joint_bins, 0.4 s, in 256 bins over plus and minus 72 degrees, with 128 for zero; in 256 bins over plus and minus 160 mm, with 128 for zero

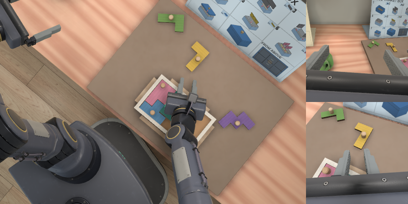R joints -32 43 4 114 30 -16 133, 470 120 97, 55 52 -66, 69 -73 0, 27. L joints 86 -13 -5 117 66 82 63, 257 483 286, 92 -8 -39, -5 -99 10, 110. Torso joints 460. Camera 304 83 1384, 4 4 -100, 81 -58 1

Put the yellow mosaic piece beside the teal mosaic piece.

86 146 88 109 189 133 120 62 128 128 128 128 128 128 128 255 127
